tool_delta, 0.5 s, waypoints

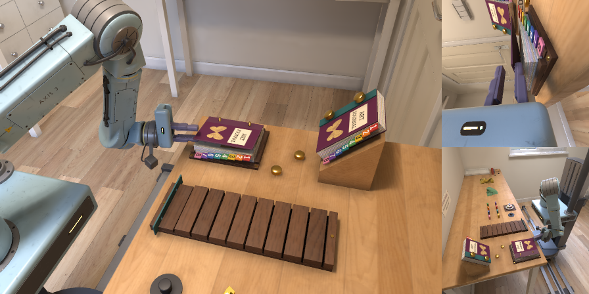R -99 562 679, 99 2 -12, -4 99 -13, 18. Base. Camera 611, -4 66 75, 100 6 0

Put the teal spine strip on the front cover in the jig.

R500471475511466478500
